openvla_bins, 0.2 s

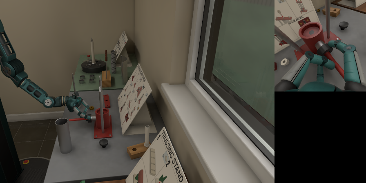R -263 135 1267, 82 57 -7, -56 78 -28, 49, tips 0 29 107, 30 17 153, -29 17 153. Base. Camera 766, 1 -89 -45

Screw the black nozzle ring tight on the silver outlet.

128 128 124 184 125 134 58 128 128 128 128 128 128 128 128 128 128 128 128
